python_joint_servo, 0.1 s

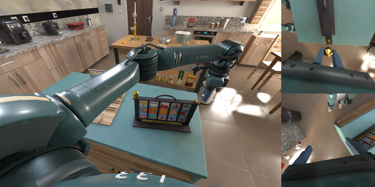R joints 135 60 -99 120 -55 104 -117, 320 -239 418, 0 0 -100, 0 100 0, 110. L joints 93 2 -89 47 -89 93 144, 584 18 245, 0 0 -100, 99 14 0, 27. Torso joints 498. Base. Head 34 40. Camera 100 48 585, 63 43 -64, 56 -83 0
right.servo_j([2.354, 1.052, -1.733, 2.101, -0.967, 1.819, -2.047])
right.gripper.move(0.110)
left.servo_j([1.619, 0.029, -1.551, 0.826, -1.553, 1.619, 2.506])
left.gripper.move(0.027)
torso.move(0.498)
base.move(0.000, 0.000, 0.000)
head.move(0.599, 0.700)

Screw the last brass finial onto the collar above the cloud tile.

right.servo_j([2.354, 1.052, -1.733, 2.101, -0.968, 1.820, -2.047])
left.servo_j([1.610, 0.102, -1.553, 0.917, -1.554, 1.615, 2.524])
left.gripper.move(0.000)
head.move(0.598, 0.700)
